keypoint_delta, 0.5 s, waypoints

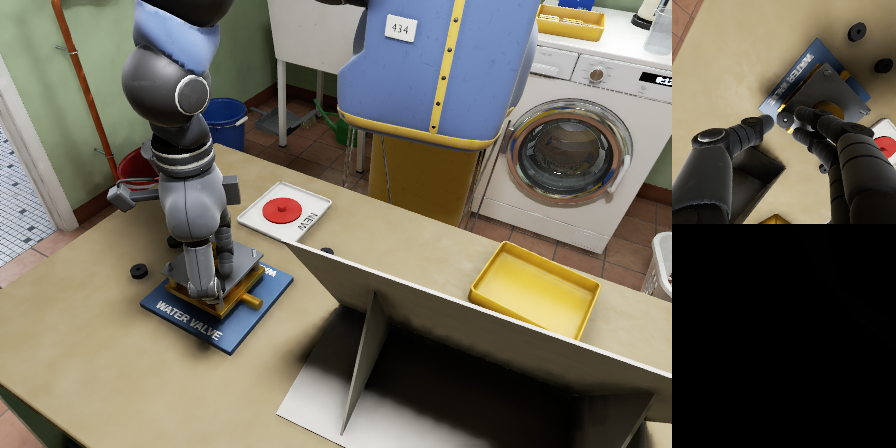R -147 446 398, 0 100 1, -15 0 99, 25, tips 0 -25 177, 15 23 177, -15 23 178. Camera 552, 2 66 75, 100 -3 0

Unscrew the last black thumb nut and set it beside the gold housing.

R498500501457500510542500489t500500500i500499500m500500500
